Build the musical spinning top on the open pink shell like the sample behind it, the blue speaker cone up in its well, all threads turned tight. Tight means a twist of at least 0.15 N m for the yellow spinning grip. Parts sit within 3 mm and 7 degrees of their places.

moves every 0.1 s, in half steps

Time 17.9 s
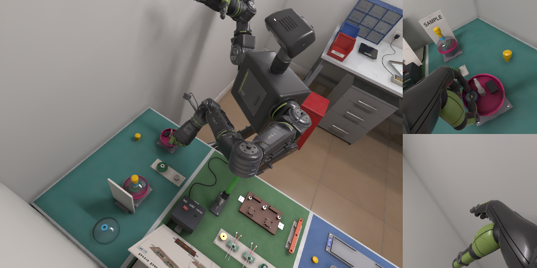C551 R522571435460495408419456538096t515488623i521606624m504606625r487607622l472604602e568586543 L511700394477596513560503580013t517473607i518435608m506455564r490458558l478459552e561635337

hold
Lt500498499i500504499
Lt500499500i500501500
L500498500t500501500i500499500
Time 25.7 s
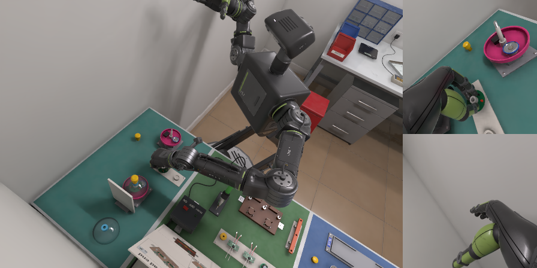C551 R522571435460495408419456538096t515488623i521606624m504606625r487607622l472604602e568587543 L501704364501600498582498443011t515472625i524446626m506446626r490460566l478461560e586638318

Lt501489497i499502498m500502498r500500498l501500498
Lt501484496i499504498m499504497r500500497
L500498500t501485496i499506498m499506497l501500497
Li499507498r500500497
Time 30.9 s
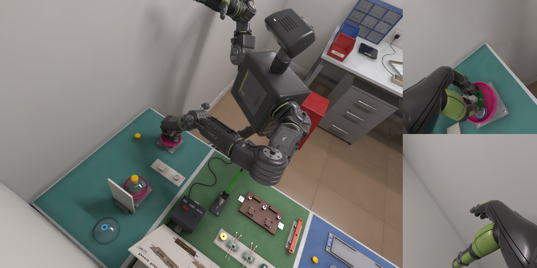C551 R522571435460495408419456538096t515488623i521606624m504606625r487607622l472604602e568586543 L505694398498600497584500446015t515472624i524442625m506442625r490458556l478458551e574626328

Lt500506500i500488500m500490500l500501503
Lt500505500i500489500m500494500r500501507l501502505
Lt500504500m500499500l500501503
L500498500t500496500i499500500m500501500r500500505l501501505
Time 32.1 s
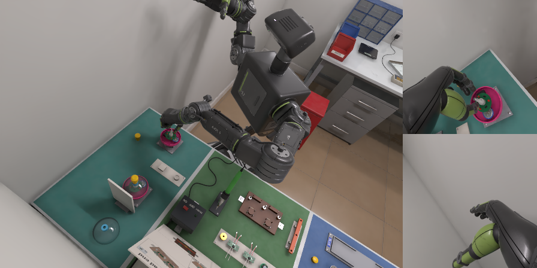C551 R522571435460495408419456538096t515488623i521606624m504606625r487607622l472604602e568586543 L505683398498600497584500446022t515472625i524434626m506435625r490460565l479461559e576622328

L500490500
hold
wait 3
Lt500501500i500498500m500501500
Lt500509501i499488502m499507496
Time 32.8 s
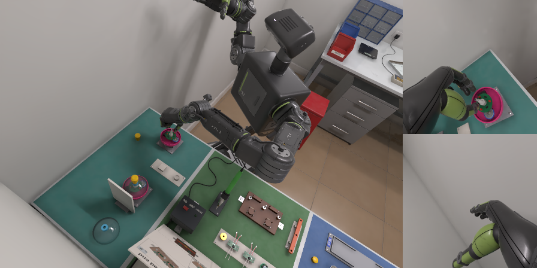C551 R522571435460495408419456538096t515488623i521606624m504606625r487607622l472604602e568586543 L505683398498600497584500446023t515472625i524433626m506435625r490460566l479461559e576621328

Lt500521502i497476502m499521476
Lt500533500i495468499m499522459
Lt501528498i495475497m501512462
Lt500520497i494485497m501500476
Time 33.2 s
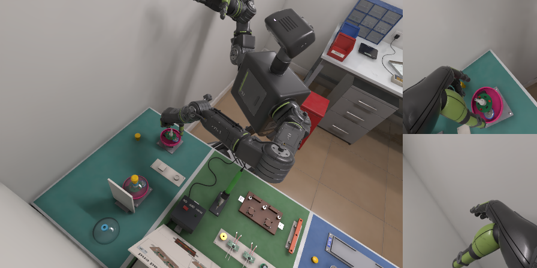C551 R522571435460495408419456538096t515488623i521606624m504606625r487607622l472604602e568586543 L505683398499600497584500446062t515505625i519399625m506457582r490460566l479461559e576621328

Lt500510498i496493498m501499489
hold
Lm500501497
L496482489503494501500t500489501i499511501e511488496
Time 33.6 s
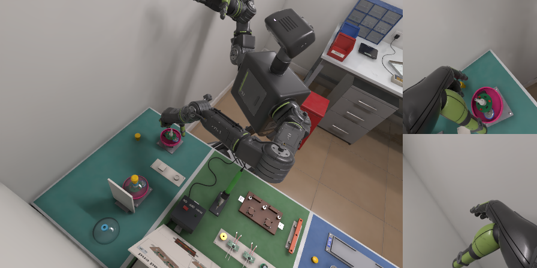C551 R522571435460495408419456538096t515488623i521606624m504606625r487607622l472604602e568586543 L505683398499600497584500446071t515512623i515395624m506457575r490460566l479461559e576621328

L488452470506484503500t500484501i500516501m500500499
L481426453511474503500t500486501i500515501
L475414443513470502500t500489500i500512500
L471412436514468504500t500488500i500513500
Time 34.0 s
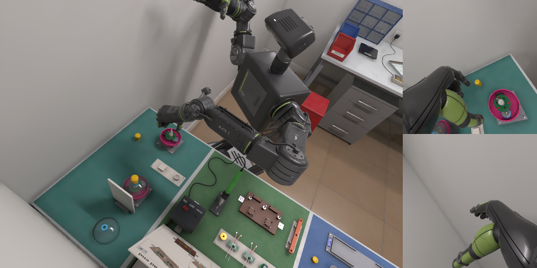C551 R522571435460495408419456538096t515488623i521606624m504606625r487607622l472604602e568586543 L501666387496600505593506464042t515494625i515415625m506457574r490460566l479461559e582617325

L471414431514468504500t500488500i500512500e534478491
L469418428514466504500t500489500i500512500
L466422423514466504500t500491500i500505500
L463430417514468504500t500493500i500505500
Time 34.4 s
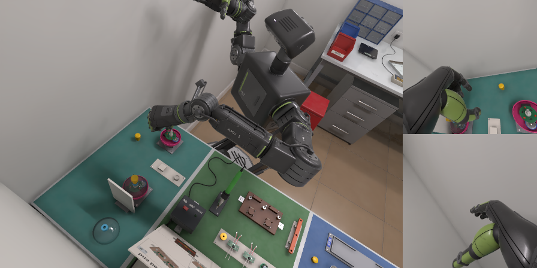C551 R522571435460495408419456538096t515488623i521606624m504606625r487607622l472604602e568586543 L494649372490599514599511489023t515480625i515427625m506457574r490460566l479461559e589614324

L462438416514468504500t500499499i500505499
L460444410514466504500t500498500i500502500
L459454406514466504500t500496499i500504499e500490504
L457466402512466505500t500498500i500499500
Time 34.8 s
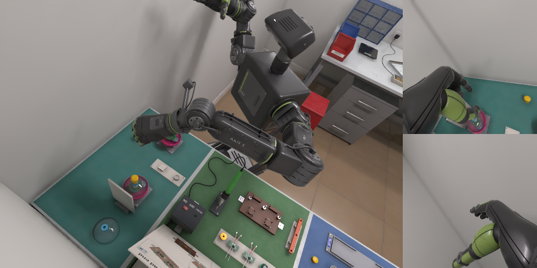C551 R522571435460495408419456538096t515488623i521606624m504606625r487607622l472604602e568586543 L485638352483596521598514515017t515476624i515431625m506457574r490460566l479461559e589613324

L456476401512468505500t500496499i500505499r500500499
L456492401513468502500t500501501i500498501r500499500
L455508399513466502500r500500501
L456524401512466505500r500500501
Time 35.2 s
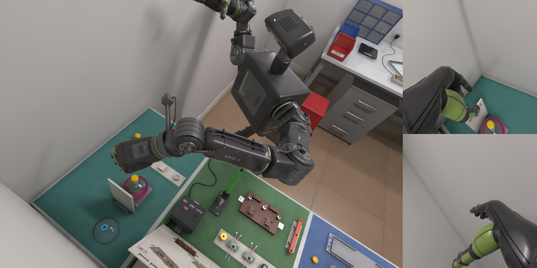C551 R522571435460495408419456538096t515488623i521606624m504606625r487607622l472604602e568586543 L475637330475593526591513540018t515477625i515430626m507457574r490460566l479461559e585615325

L458538407512466505500
L461552414512466505500e470526508
L466568423512466505500e473530506
L471580431512466505500e474538503
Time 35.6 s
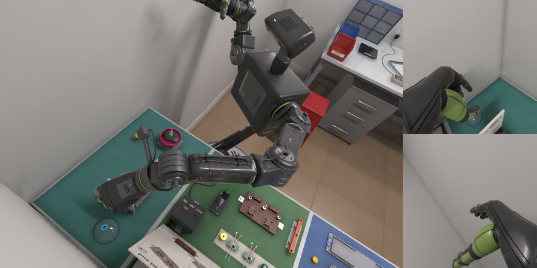C551 R522571435460495408419456538096t515488623i521606624m504606625r487607622l472604602e568586543 L467650312465590528577511562019t515477625i515430626m507457574r490460566l479461559e578622326

L477590442514468504500e479542503
L481598453514468504500
L487600464512466505500
L491602475512466505500
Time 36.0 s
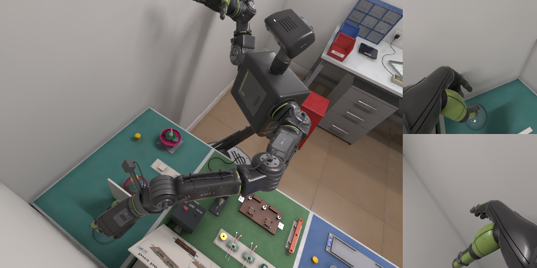C551 R522571435460495408419456538096t515488623i521606624m504606625r487607622l472604602e568586543 L462671302455585527559506581019t515477625i515430626m507457574r490460566l479461559e574631326

L494606485514468504500
L498598492514472504500e483532507
L500578496508480502500e487522509
L502548499504488503500
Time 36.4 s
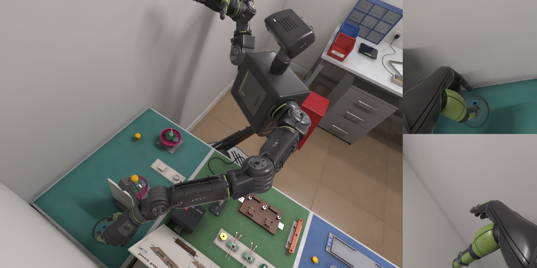C551 R522571435460495408419456538096t515488623i521606624m504606625r487607622l472604602e568586543 L461691300449582525544500590019t515477625i515430626m507457574r490460566l479461559e571638328

L504520503
hold
hold
hold
hold
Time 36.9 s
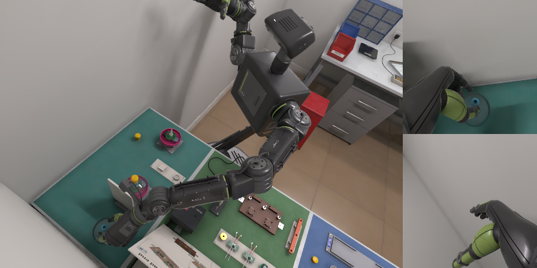C551 R522571435460495408419456538096t515488623i521606624m504606625r487607622l472604602e568586543 L461692300448582524542500591019t515477625i515430626m507457574r490460566l479461559e571639328

L496510505498502497500
L492520507495502496500
L492522507
L497516504
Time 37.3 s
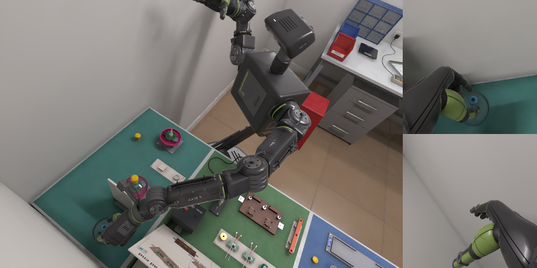C551 R522571435460495408419456538096t515488623i521606624m504606625r487607622l472604602e568586543 L460696300450583523543501590019t515477625i515430626m507457574r490460566l479461559e568642330

L501512502
L503506501
hold
hold
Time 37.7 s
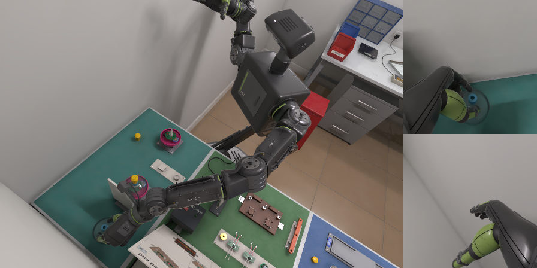C551 R522571435460495408419456538096t515488623i521606624m504606625r487607622l472604602e568586543 L460698301450583523543501590019t515477625i515430626m507457574r490460566l479461559e568643330

L501498502t500493500i500506500
L501498502
Lt500493500i500506500
Lt500494500i500506500
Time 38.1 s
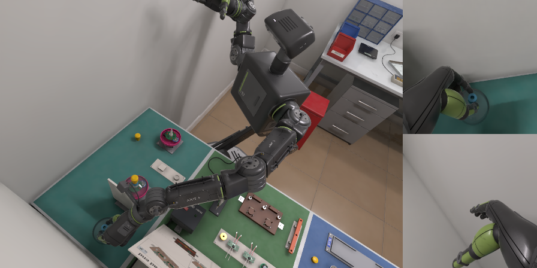C551 R522571435460495408419456538096t515488623i521606624m504606625r487607622l472604602e568586543 L460698301450583523543501590008t515470625i515436626m507457574r490460566l479461559e568643330

Lt500494500i500506500
Lt500498499i500503499
Lt500493498i501507498r500500499
Lt501488496i502512496m500500497r500500497l501499498
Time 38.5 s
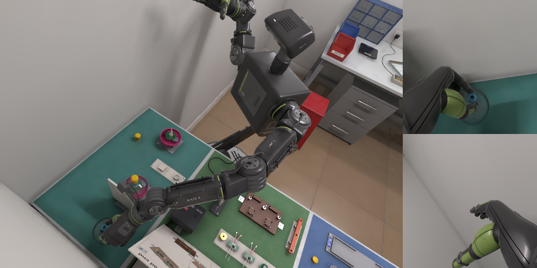C551 R522571435460495408419456538096t515488623i521606624m504606625r487607622l472604602e568586543 L460698301450583523543501590006t515469625i515438626m507457574r490460566l479461559e568643330

Lt500491497i501508497
Lt500493498i501506498m500500497r500500497l501500497
Lm500500497r500500497l500500498
Lm500500497r500500497l500500498
Lm500500497r500500497l500500498
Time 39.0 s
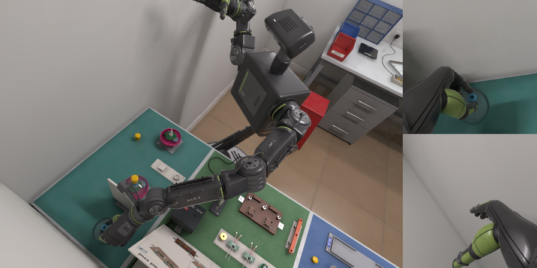C551 R522571435460495408419456538096t515488623i521606624m504606625r487607622l472604602e568586543 L460698301450583523543501590006t515468624i515438625m507457569r490460561l479460555e568643330

L503496501
L503486501i501507498m500500497r500499498l500499498
L501472502500502500500
L501442502500506500500
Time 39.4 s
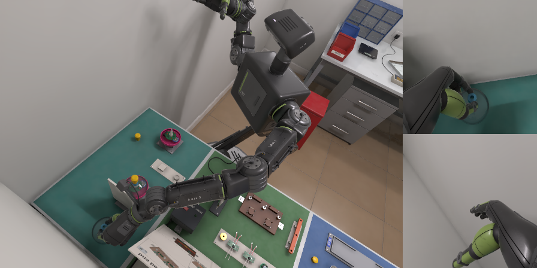C551 R522571435460495408419456538096t515488623i521606624m504606625r487607622l472604602e568586543 L460696301450583523544501590006t515468624i515438625m507456566r490459559l479460553e568642329

L502416503500510500500t501493498m500499499r500499499
L506398510500514500500
L510394517500516500500e520454491
L513394527500516500500e524448494
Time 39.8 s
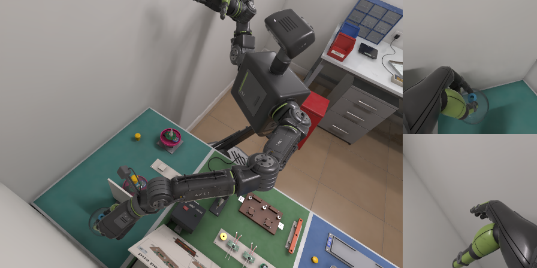C551 R522571435460495408419456538096t515488623i521606624m504606625r487607622l472604602e568586543 L461673304453583529553501585006t515468624i515438625m507455565r490458558l479460553e572634327

L517398534500516500500e524450494
L521404541501514502500
L524406551501516502500t502492498
L528412560502516499500t502493498
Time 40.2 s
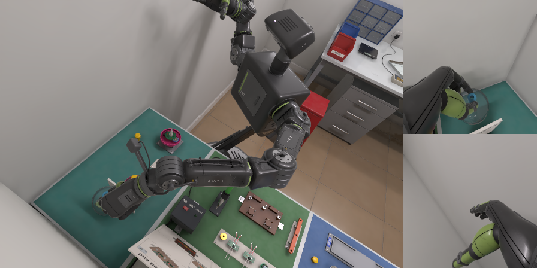C551 R522571435460495408419456538096t515488623i521606624m504606625r487607622l472604602e568586543 L465655312456583533561501579006t515468624i515438625m507455565r490458558l479460553e578623326

L532420567502516499500t501491498i501508498r499499499l500499499
L536428574501516502500t501492498i501507498e537460493
L539438579500516500500t500491498i501509498m500500499
L542446584502516499500t501490497i502511497r500499499l500500499
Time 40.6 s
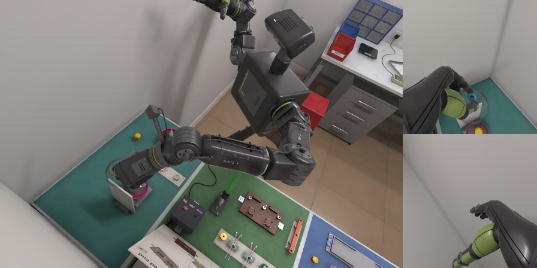C551 R522571435460495408419456538096t515488623i521606624m504606625r487607622l472604602e568586543 L474639330460583539571501571006t515468624i515438626m507455565r490458558l478459552e586615324

L542454589502516499500t501488496i502512496m500500498
L543464590503516501500t502487496i502513496r500500499
L545472594503516501500t502485495i502514495r500500499e529478498
L548482595502516499500
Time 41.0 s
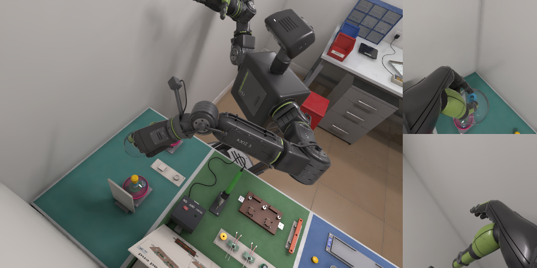C551 R522571435460495408419456538096t515488623i521606624m504606625r487607622l472604602e568586543 L482633347464583543578501563005t515468624i516438625m507455563r490457557l478459551e592610324

L548492595502516499500
L546502596502518499500
L546512596502518499500
L545524594500516500500e510490501
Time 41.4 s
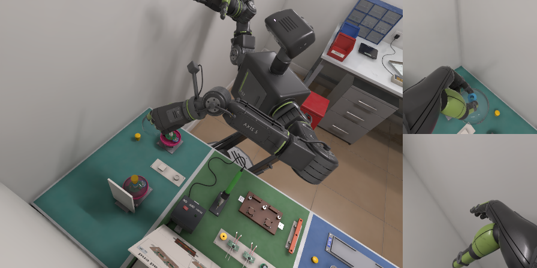C551 R522571435460495408419456538096t515488623i521606624m504606625r487607622l472604602e568586543 L492633368470583547585500553005t515467624i516438625m507455563r490457556l478459551e596608323

L545536589500516500500e505492502
L541548582502516499500t502488496i502512496l500499499e498500501
L537558575502516499500t501492498i501508498e491506500
L533572568502516499500t501494498i501506498e486512499
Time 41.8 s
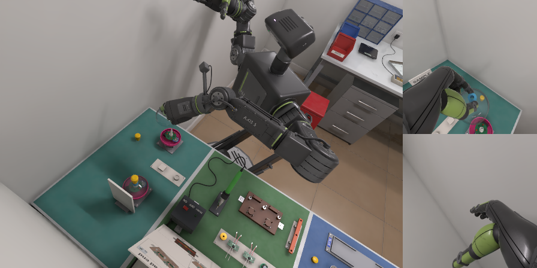C551 R522571435460495408419456538096t515488623i521606624m504606625r487607622l472604602e568586543 L502646388476583551591501542006t515468624i516438625m507455563r490457556l478458551e596607324

L529584557502516499500m500500501r500500501l501501501e480520497
L521594543502516499500e476532493
L516596530500516500500t501493499m500500502l501501502e475540491
L509592516500512500500e476544490
